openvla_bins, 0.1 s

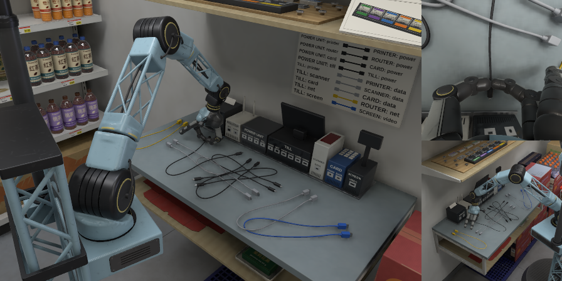R -25 2 1717, -19 80 57, -84 -44 33, 0, tips 0 -14 157, 30 114 166, 0 8 159, -30 114 166. Base. Camera 851, 2 -87 -49

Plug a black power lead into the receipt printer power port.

128 124 125 128 128 128 0 128 126 129 128 126 129 128 131 131 128 126 129 128 128 128
